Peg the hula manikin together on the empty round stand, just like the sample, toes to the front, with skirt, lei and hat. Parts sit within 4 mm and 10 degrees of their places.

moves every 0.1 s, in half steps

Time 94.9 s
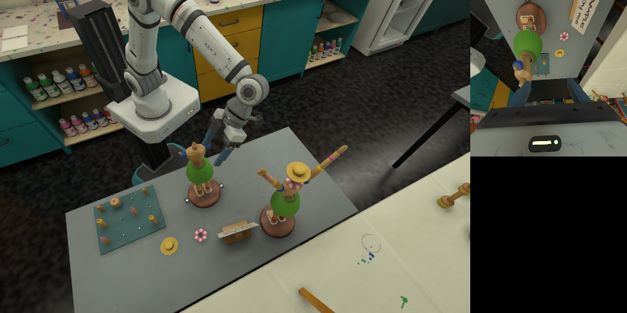C555 R482648353454585475548500412075e444563425

R490578416515498468500
R483590427515498470500
R478598439515500473500
R475602448512500476500
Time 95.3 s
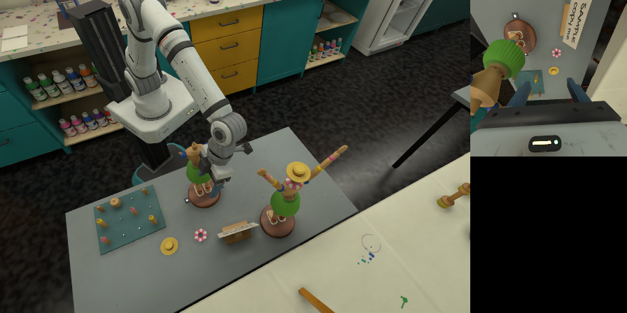C555 R479664339470594484548500412075e443568412

R472606458511498479500
R473608465510498480500
R474610470509500483500
R473610475508500484500
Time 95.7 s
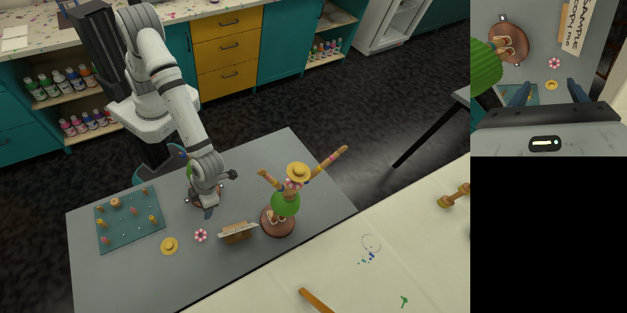C555 R473691330486599493549500413075e442576399

R474610477508500484500
R477610477507500487500
R483610475506498488500
R487608474506498488500
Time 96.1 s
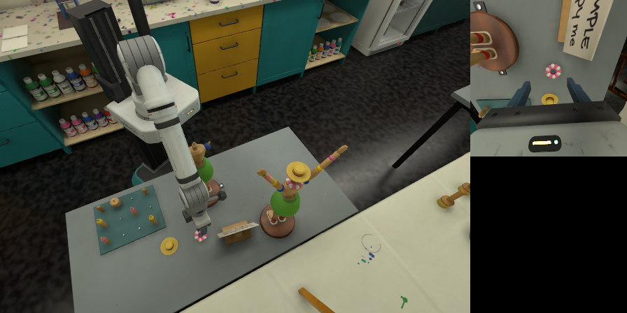C555 R469715325496600498550500413075e443588385

R492590473505500491500
R497566477502500493500
R502536486
hold
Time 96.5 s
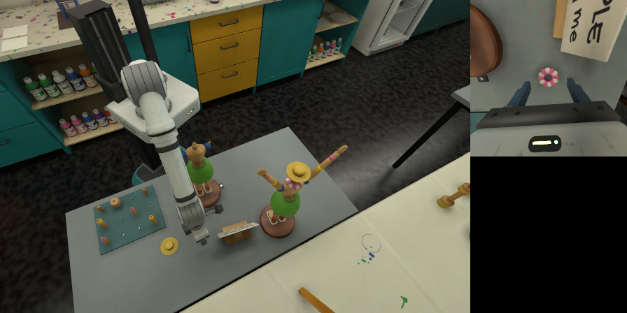C555 R468728321500600500550500413075e443599377

hold
hold
hold
hold
R501518502
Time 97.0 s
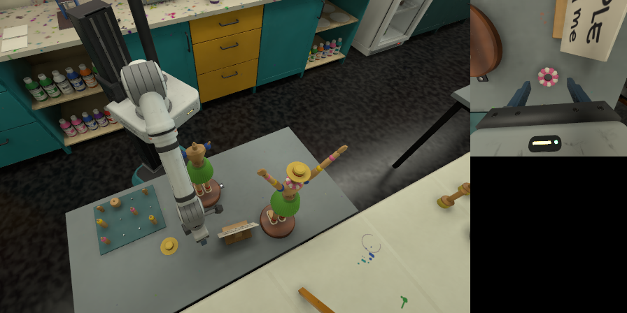C555 R468727321500600500550500413075e443599377

R500538503
R501544502
R500534500
R498518501
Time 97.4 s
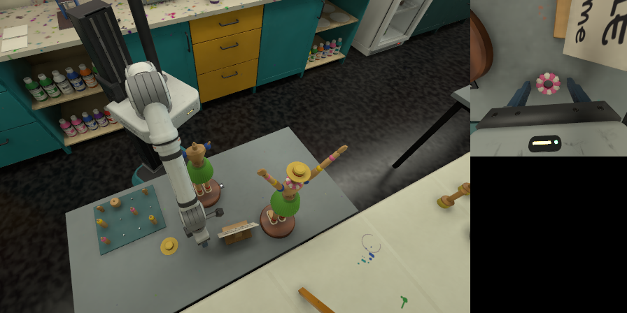C555 R469736321500600500550500413074e445604374

R498506501
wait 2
R498502501500500500460
R498502501500500500460
R500502500500500500460
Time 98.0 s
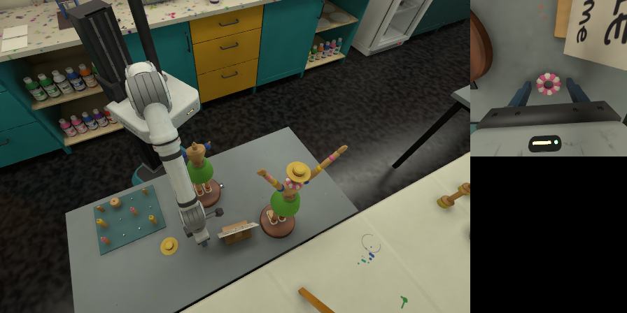C555 R468736321500600499550499413068e445604374

R500502500500500500460
R500502500500500500460
R502502499500500500460
R502502499500500500490
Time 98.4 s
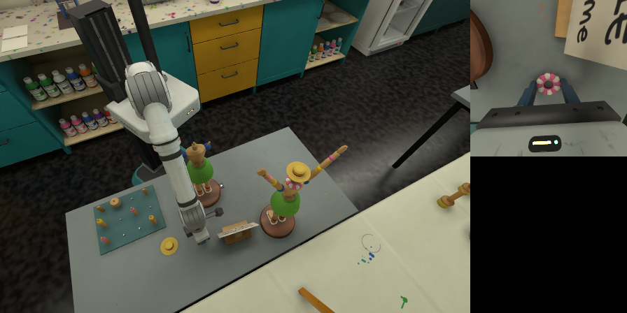C555 R468736321500600499550499413049e445604374

R500502500500500500490
R500492500500500500490
R500472500
R501442504500502500500
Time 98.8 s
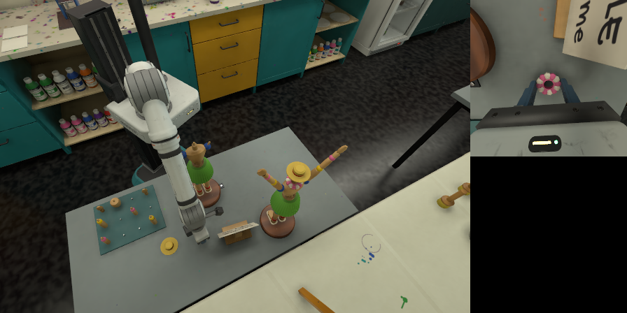C555 R469732321500600499550499413049e444602375

R503414510
R505398513
R508392519
R507388525
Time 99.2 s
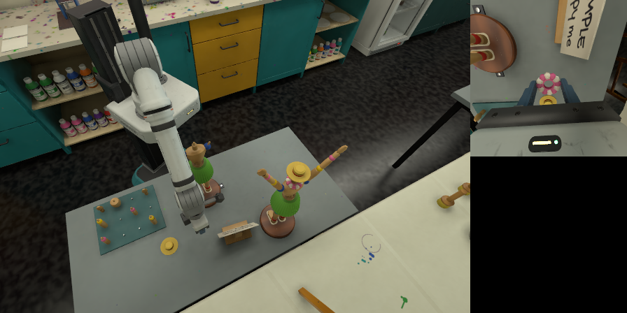C555 R470710325500600499549499413049e441588384

R508388527503502500500
R507388528
R505390529
R503390530
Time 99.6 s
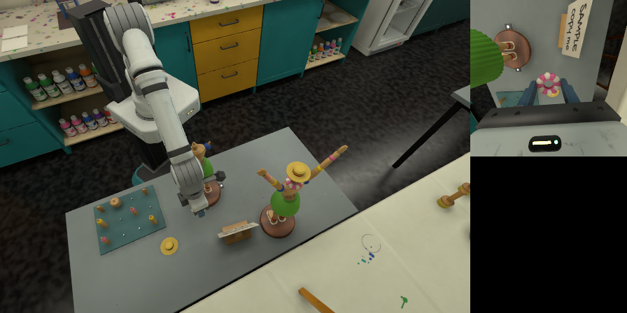C555 R471685331500600500548499412049e437575397

R501390534500502500500
R500392538
R497394545501502502500
R492400552
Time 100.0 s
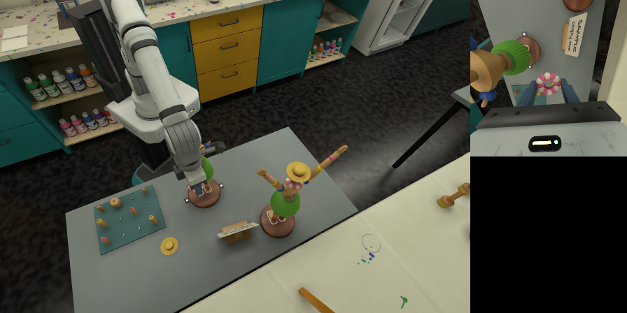C555 R471662340500600499547499412049e431564412

R490406561
R485416572
R481430586502502499500
R479452587
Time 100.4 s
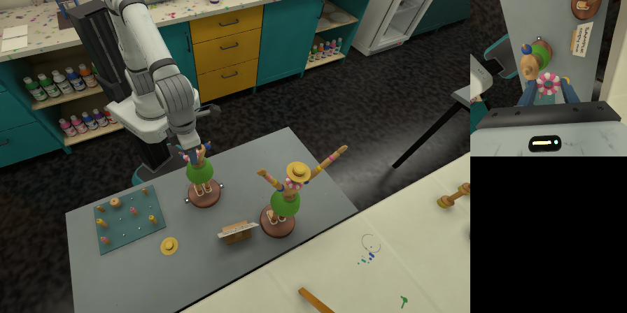C555 R467645357501600499546499411049e422556430

R482472575
R488486550501500502500
R494496522
hold
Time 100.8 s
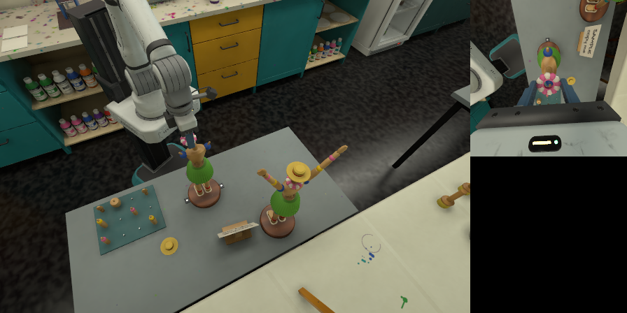C555 R465642366500600500546500411049e417554440

hold
hold
R514504505
R525510509
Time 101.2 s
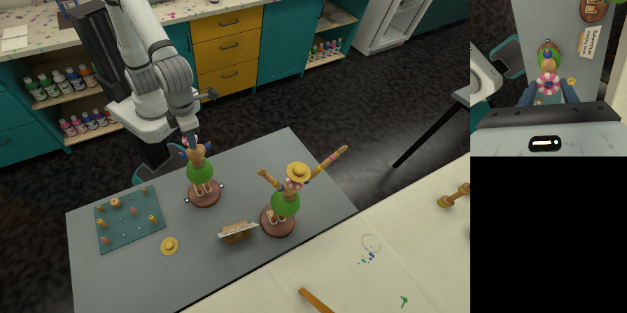C555 R467643367500600500546500411049e417554439

R519512508
R507514502499500498500
R500520500
R500528500
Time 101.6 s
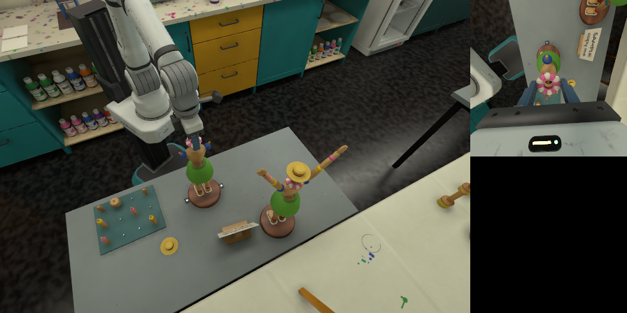C555 R468646367501600499546499411049e418554438

R500526500
R500518500
R498514501
R500516500
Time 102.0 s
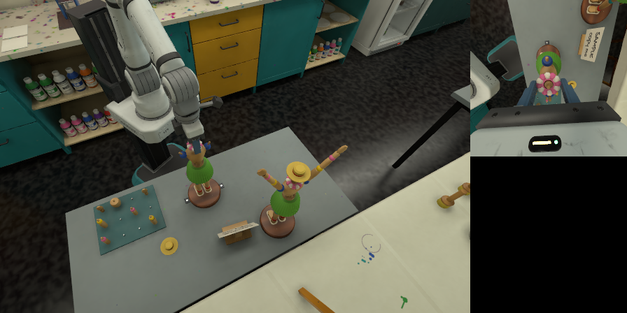C555 R469651367501600499546499411049e419554437

R500514500
R500512500
R500510500
R500508500
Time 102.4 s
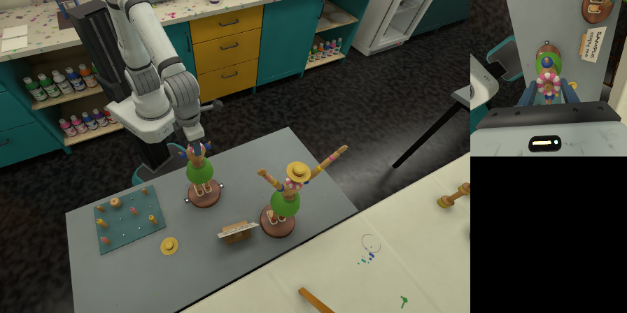C555 R469654367501600499546499411049e420555436

hold
hold
R500502500
hold
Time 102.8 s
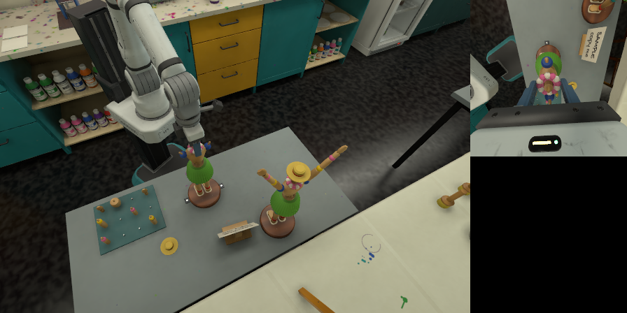C555 R469654367501600499546499411049e420555436

R500502500501500502514
hold
hold
hold
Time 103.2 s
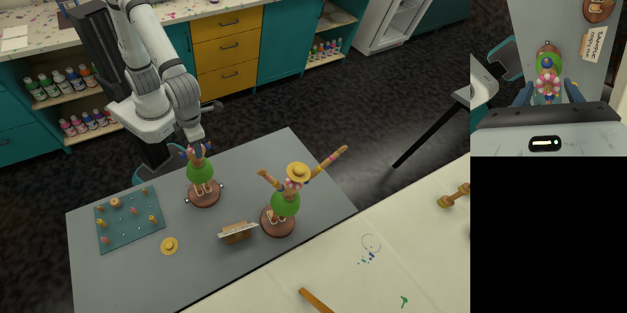C555 R469655367500600500546500411063e420555435

R498496501
R496478498
R487462493
R458474479
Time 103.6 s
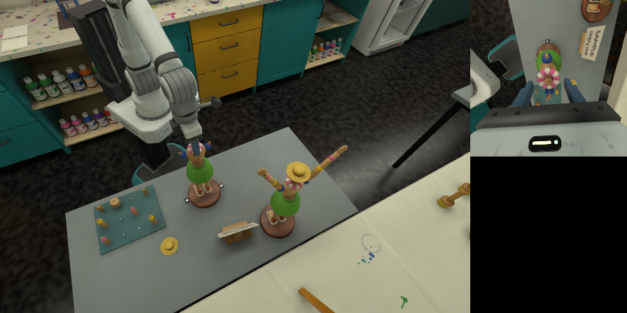C555 R466649366500600500546499411063e419554437

R427502465
R407530459
R396548462
R395562470
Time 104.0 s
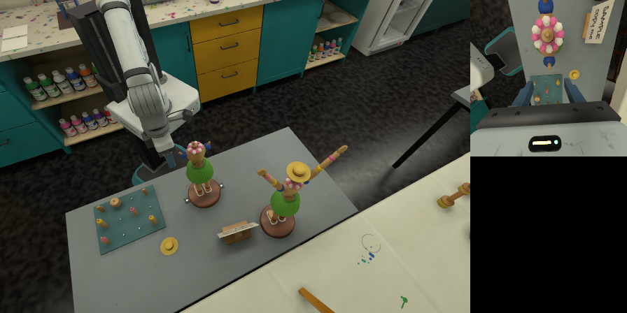C555 R446657358501600500546500411063e415554435

R398570476498502501500
R400576482
R402582488
R404586491
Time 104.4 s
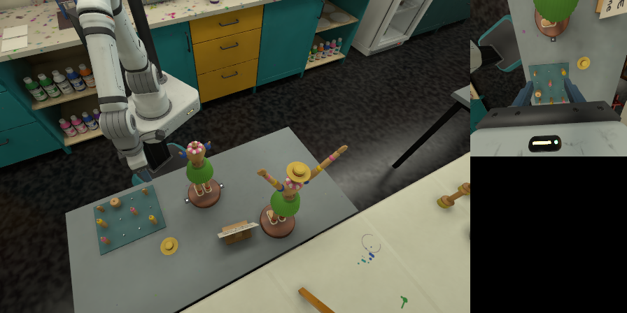C555 R424674354501600500545500411063e413556427

R408588496
R410590499
R412590501
R412592501
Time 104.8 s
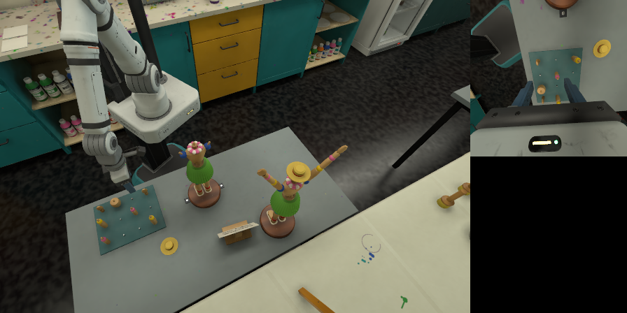C555 R405693354500600500545500411063e407561413

R412592501
R409590497
R411586493
R422572488
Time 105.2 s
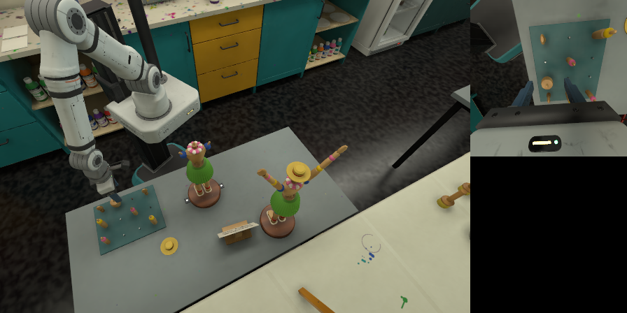C555 R385712353500600500545500411063e396570397

R439554487501500502500
R465528491
R488510497
hold
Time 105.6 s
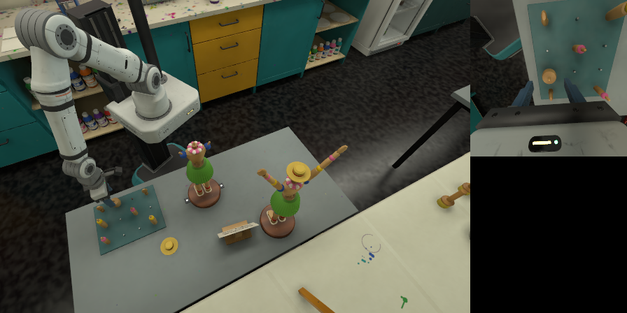C555 R379717351500600500545500411063e390576391

hold
R502520499499500498494
R502540499
R500548500
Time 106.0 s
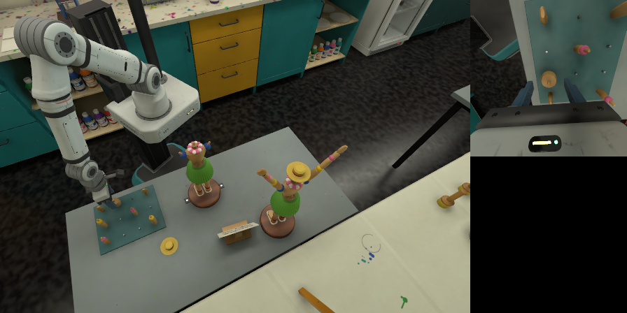C555 R379722351501600500545500411063e389579388

R500544500498500501500
R500538500
R500530500
R500518500
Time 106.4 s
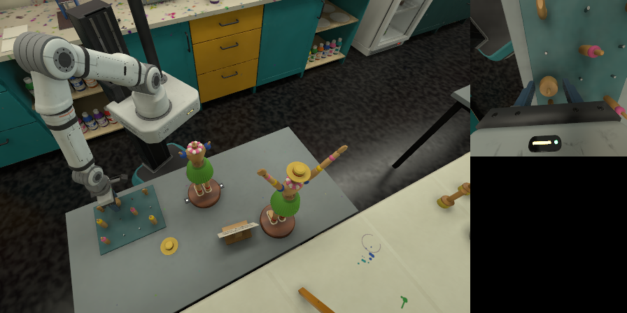C555 R379731351500600499545499411057e388584382

hold
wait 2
R500500500500500500460
R501500502500500500460
R500500500500500500460
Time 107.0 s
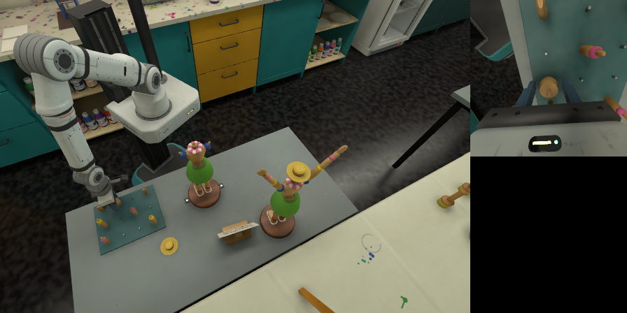C555 R379731351500600499545499411053e388585382

R500500500500500500460
R500500500500500500460
R500500500500500500463
hold
hold
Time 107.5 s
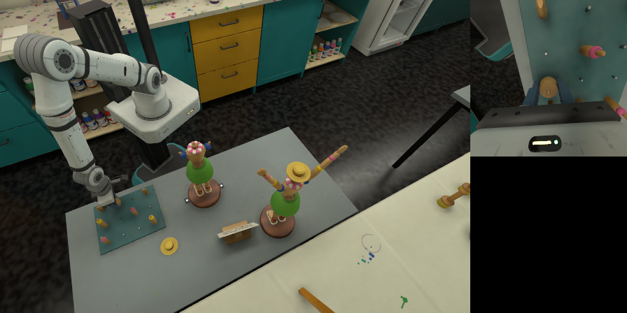C555 R379731351500600499545499411035e388585382

R501486502
R503466500
R515440503
R536418510
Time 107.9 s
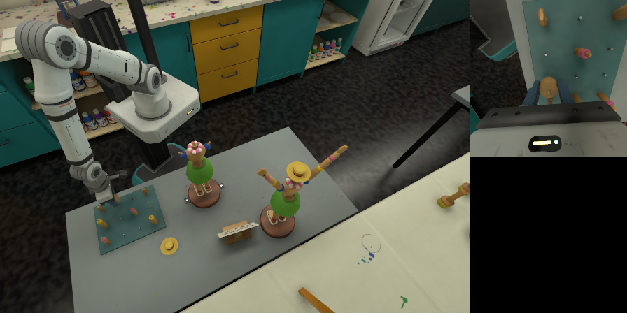C555 R381722352500600499545499411035e390580387

R554408517
R566406519
R572408520
R574410521502500499500
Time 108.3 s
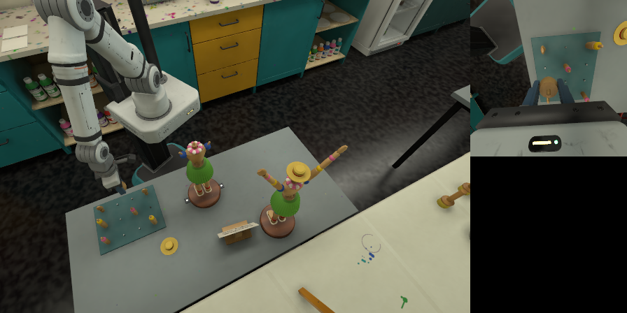C555 R394704355500600499545499411035e401566404

R576410519
R576410519
R576410519
R578410518502500499500
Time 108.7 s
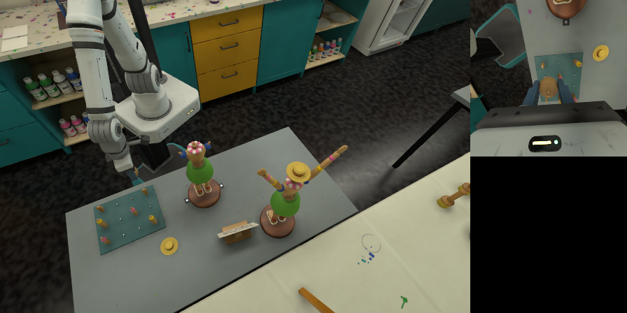C555 R412682360500600499545499411035e408557423

R578410518
R579410517
R579412514
R583412512
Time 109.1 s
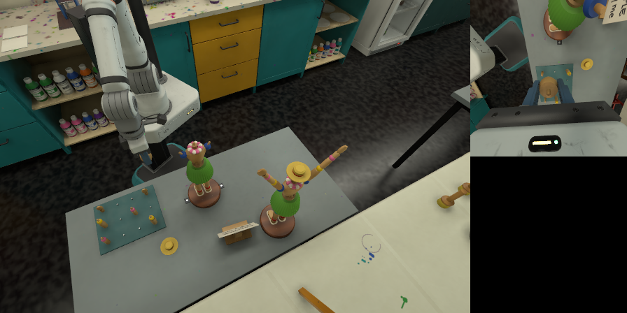C555 R430662364500600499546499411035e411553439

R586416509
R590420508
R596428506502498499500
R604438503
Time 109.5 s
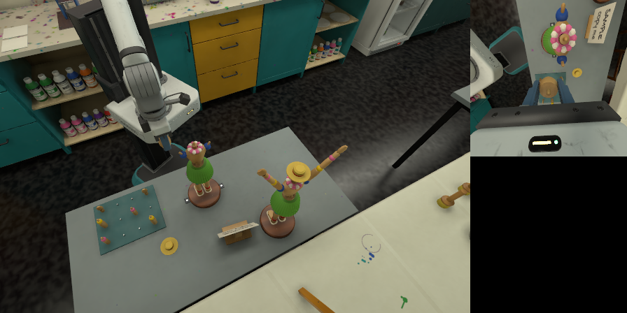C555 R449645366500600499546500411035e411553444

R600454501
R586472499
R559486497
R526496497
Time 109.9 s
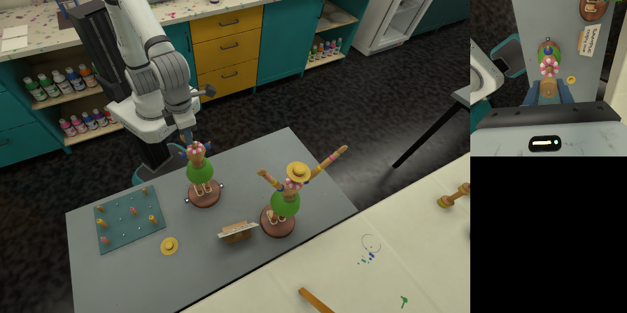C555 R465640366500600500546500411035e416553440

hold
R500500500
hold
R507502502
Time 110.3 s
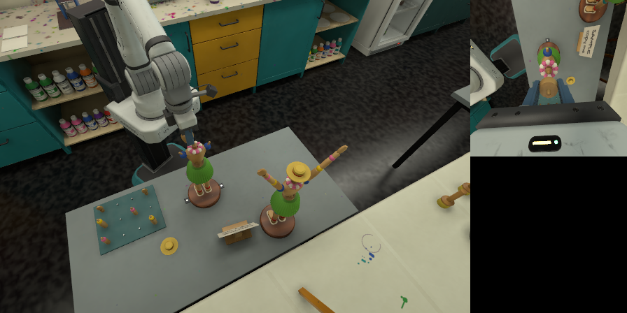C555 R465640366500600500546500411035e416553440

R518506506
R519510508
R511512504
R504514502
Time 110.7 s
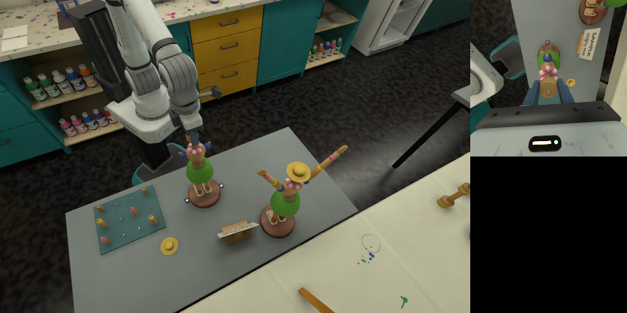C555 R468642367500600500546500411035e417554439

R500514500
R500514500
R500514500
R500512500
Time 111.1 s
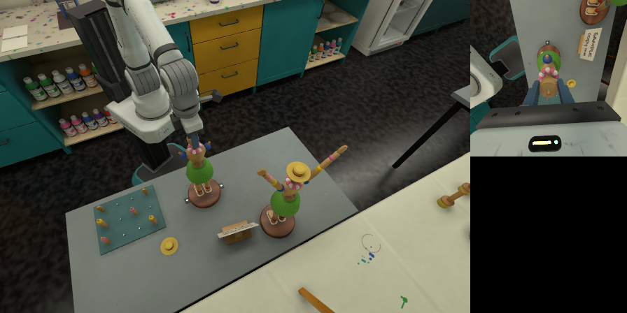C555 R468646367500600500546500411035e418554438

R500510500
R500508500
hold
hold
R500500500
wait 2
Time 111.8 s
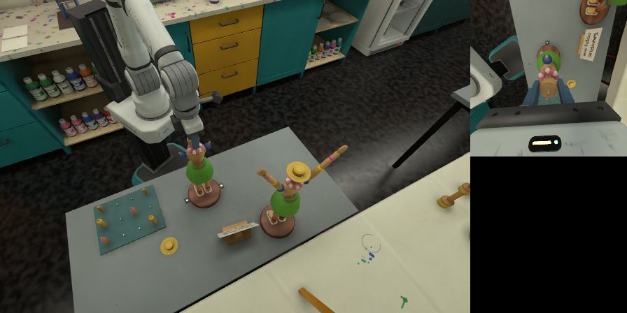C555 R469646367500600500546500411035e418554438

R500500500
R500500500500500500524
hold
hold
hold
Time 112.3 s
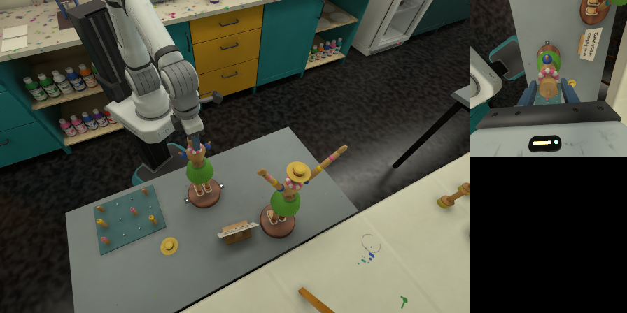C555 R469646367500600500546500411053e418554438

hold
hold
R500490500
R500464500
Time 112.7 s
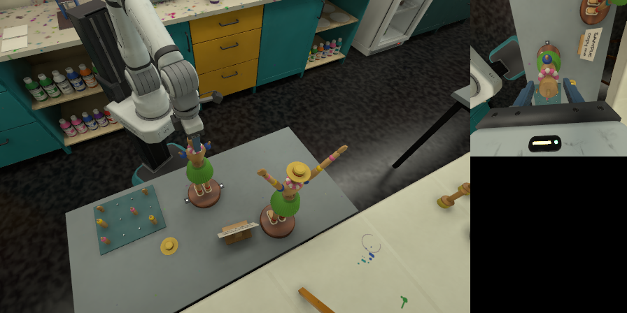C555 R469646367500600500546500411059e418554438

R496446498
R488448494
R474474483
R452514464500498500500
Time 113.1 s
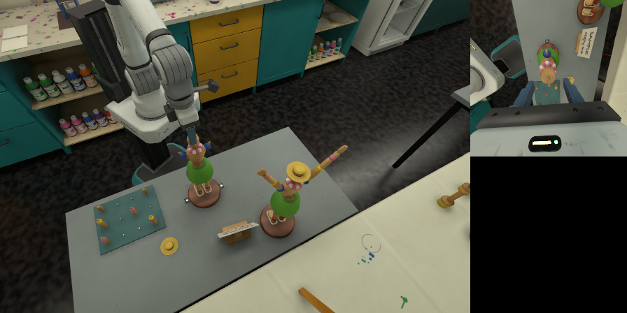C555 R467636366500600500546499411059e416553440

R435548449
R433570441
R440582440
R450592440498498501500
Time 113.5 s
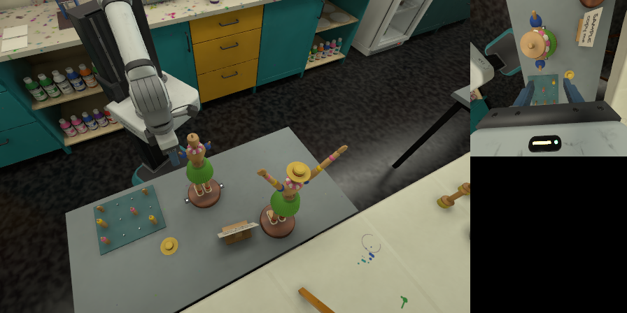C555 R452650353501600500547500412059e417555432

R458598439
R466602440500498500500
R474604441
R480606442498498501500
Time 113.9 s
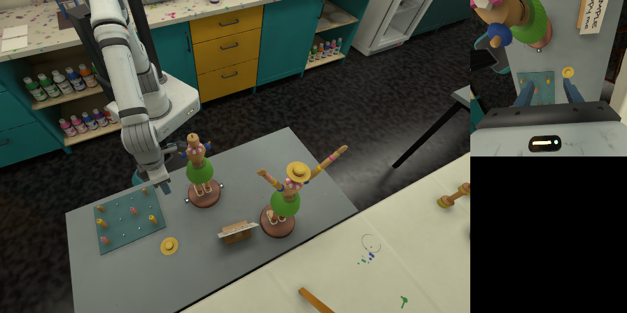C555 R445669342501600501548500412059e420561414

R484606441
R487608441
R492608441
R494608441
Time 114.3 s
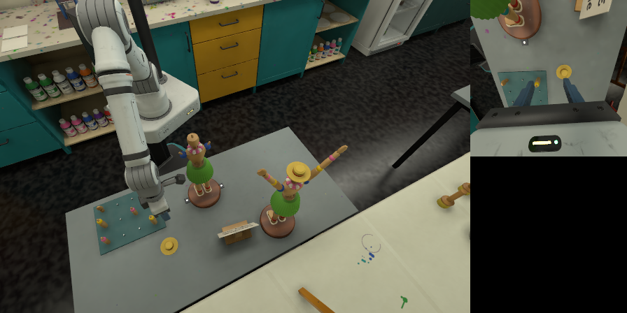C555 R441692329500600500549500413059e424573394

R497608441
R496608440500498500500
R496600442
R495582451
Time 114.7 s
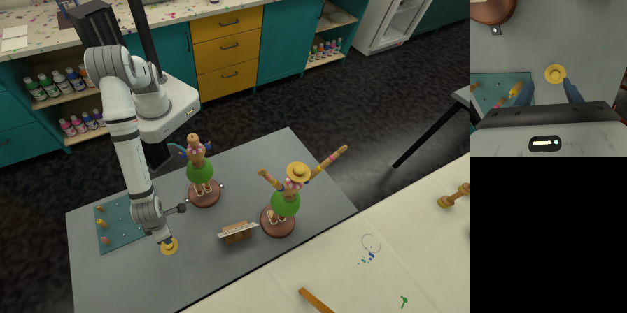C555 R440715316500600501549501413059e426591376

R496558465497500500500
R498528484
hold
hold
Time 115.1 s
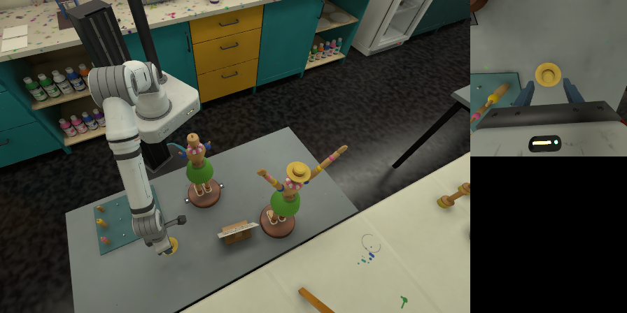C555 R439725310500600500550500413059e426598371

hold
R500522500
R501542502
R501548502499500498500
